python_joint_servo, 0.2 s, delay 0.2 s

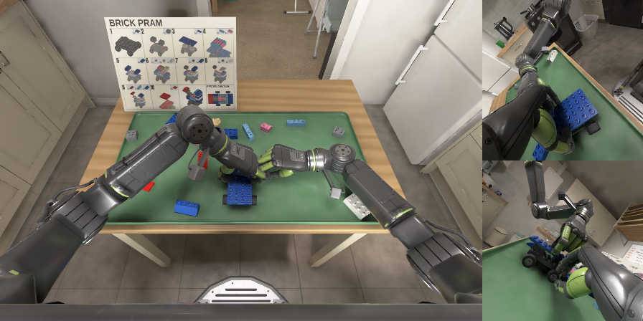R joints 25 30 -37 77 122 -64 -93, 434 -55 34, 2 70 -72, 2 72 70, 11, tips 15 34 124, 24 60 125, 7 59 125, -10 40 66, -21 39 60. L joints 41 21 -51 101 67 -82 -36, 395 1 58, 0 5 -100, 7 100 5, 34, tips 16 -14 107, 15 -81 109, 6 -46 63, -10 -43 56, -22 -42 51. Torso joints 457. Base. Head 0 55. Camera 91 0 595, 57 0 -82, 0 -100 0
right.servo_j([0.439, 0.531, -0.647, 1.348, 2.130, -1.124, -1.617])
right.gripper.move(0.011)
right.move_thumb(0.015, 0.034, 0.124)
right.move_index(0.024, 0.060, 0.125)
right.move_middle(0.007, 0.059, 0.125)
right.move_ring(-0.010, 0.040, 0.066)
right.move_little(-0.021, 0.039, 0.060)
left.servo_j([0.711, 0.366, -0.887, 1.756, 1.165, -1.430, -0.630])
left.gripper.move(0.034)
left.move_thumb(0.016, -0.014, 0.107)
left.move_index(0.015, -0.081, 0.109)
left.move_middle(0.006, -0.046, 0.063)
left.move_ring(-0.010, -0.043, 0.056)
left.move_little(-0.022, -0.042, 0.051)
torso.move(0.457)
base.move(0.000, 0.000, 0.000)
head.move(0.000, 0.961)

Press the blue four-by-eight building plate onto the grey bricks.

right.servo_j([0.439, 0.531, -0.650, 1.347, 2.125, -1.124, -1.617])
right.gripper.move(0.009)
right.move_index(0.023, 0.051, 0.122)
right.move_middle(0.007, 0.065, 0.127)
left.servo_j([0.693, 0.382, -0.857, 1.760, 1.207, -1.408, -0.658])
left.gripper.move(0.018)
left.move_thumb(0.016, -0.022, 0.108)
left.move_index(0.016, -0.073, 0.111)
left.move_middle(0.006, -0.045, 0.063)
left.move_ring(-0.010, -0.042, 0.056)
left.move_little(-0.021, -0.041, 0.051)
head.move(0.002, 0.960)
